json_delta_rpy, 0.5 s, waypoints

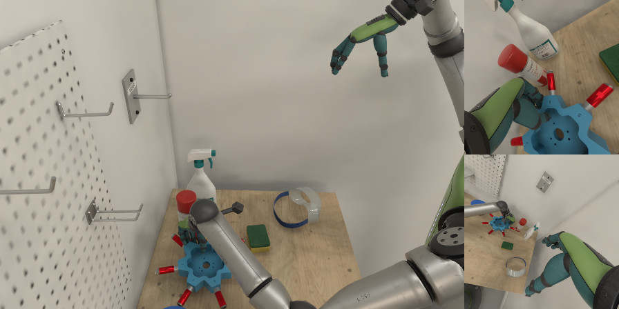R 391 0 579, 0 0 -100, 91 42 0, 96, tips 15 -12 123, 21 106 124, 4 106 125, -13 107 122, -28 104 102. L 656 345 82, -5 8 -100, -87 48 9, 16, tips 17 -26 125, 19 -55 125, 4 -59 125, -13 -68 121, -27 -57 109. Camera 131 860 888, 51 -66 -55, -79 -61 -1

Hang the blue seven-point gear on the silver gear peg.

{"right": {"position": {"x": -0.4, "y": -0.3, "z": 0.1}}, "left": {"position": {"x": -0.1, "y": -9.4, "z": 98.1}, "rotation": {"roll": -2.2, "pitch": -15.8, "yaw": 12.1}, "grip": 0.02, "thumb": {"thumb_x": -1.1, "thumb_y": -34.7, "thumb_z": -14.9}, "index": {"index_x": 0.5, "index_y": 16.2, "index_z": -7.1}, "middle": {"middle_x": 0.1, "middle_y": 7.9, "middle_z": -3.9}, "ring": {"ring_x": 0.4, "ring_y": 3.3, "ring_z": -0.8}, "little": {"little_x": 1.3, "little_y": -1.5, "little_z": -0.5}}}
